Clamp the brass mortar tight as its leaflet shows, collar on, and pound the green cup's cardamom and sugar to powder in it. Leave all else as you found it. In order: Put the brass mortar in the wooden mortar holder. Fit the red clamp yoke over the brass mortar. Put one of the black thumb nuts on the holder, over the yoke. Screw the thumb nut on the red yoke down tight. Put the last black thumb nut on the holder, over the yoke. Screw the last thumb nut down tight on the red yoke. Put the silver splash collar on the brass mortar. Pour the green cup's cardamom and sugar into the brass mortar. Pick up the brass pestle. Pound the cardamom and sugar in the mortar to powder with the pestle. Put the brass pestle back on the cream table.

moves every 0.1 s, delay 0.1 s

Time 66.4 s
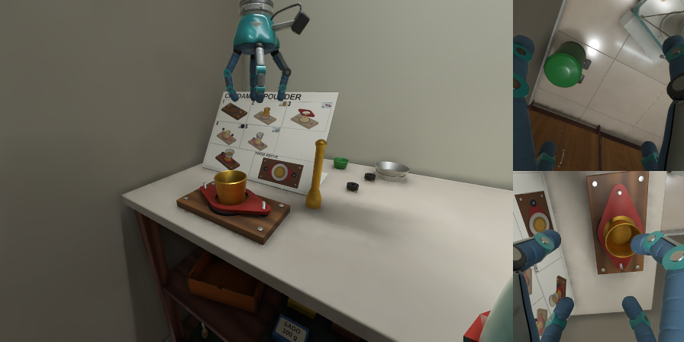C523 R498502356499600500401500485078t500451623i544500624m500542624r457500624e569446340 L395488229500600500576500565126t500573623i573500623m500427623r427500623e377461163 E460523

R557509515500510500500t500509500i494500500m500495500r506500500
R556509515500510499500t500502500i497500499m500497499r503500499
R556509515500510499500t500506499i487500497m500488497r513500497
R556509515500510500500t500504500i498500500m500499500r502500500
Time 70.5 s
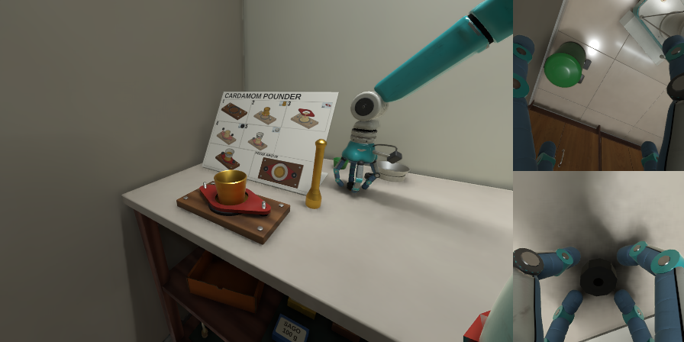C523 R567562377500600500404500528046t500471623i530500623m500530623r470500623e601463332 L395488229500600500576500565126t500573623i573500623m500427623r427500623e377461163 E460523

Ri495500500m500495500r504500500
Rt500505500i495500500m500495500r505500500
Rt500504500i495500500m500495500r505500500
Rt500505500i495500500m500495500
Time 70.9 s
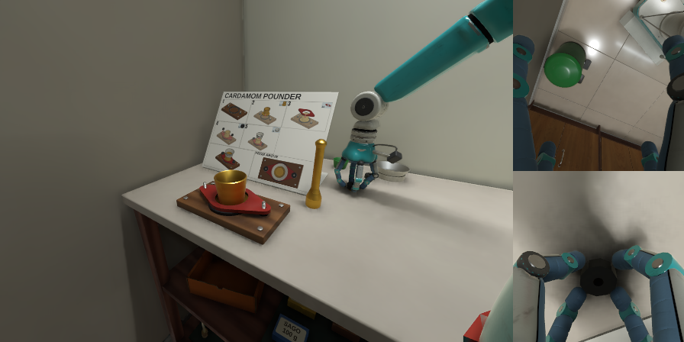C523 R567562377500600500404500528036t500475623i525500623m500525623r475500623e601463332 L395488229500600500576500565126t500573623i573500623m500427623r427500623e377461163 E460523

Rt500505500i495500500m500495500r505500500
Rt500505500i495500500m500495500r505500500
Rt500499500i497500500m500500499r505500500
Rt500506497i491500496m500490496r508500496
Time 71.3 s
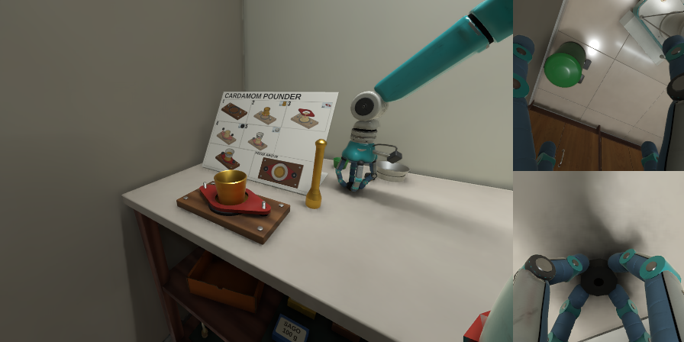C523 R567562377500600500404500528029t500480624i521500624m500522624r479500623e601463332 L395488229500600500576500565126t500573623i573500623m500427623r427500623e377461163 E460523

Rt500513493i482500490m500481490r517500491
R500498500t500518490i475500485m500474486r523500486
R500490500t500517491i477500487m500476487
R500479500t500516492
